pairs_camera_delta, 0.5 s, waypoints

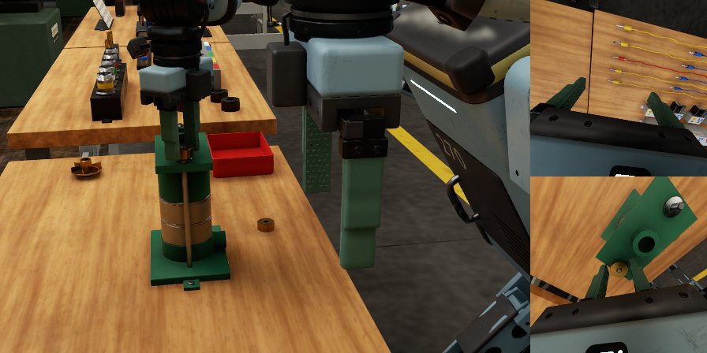R -118 -42 952, 1 93 36, 48 -33 81, 37. L 48 22 459, 1 93 37, 13 36 -92, 110. Base. Camera 516, -1 -93 -37

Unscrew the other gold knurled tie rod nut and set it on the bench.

R: position x=+0 y=+0 z=+0 rotation rx=+0.4 ry=+40.2 rz=+15.4 grip=-13 | L: position x=+0 y=+0 z=+0 | base forward=+0 left=+0 turn_left=+0.0
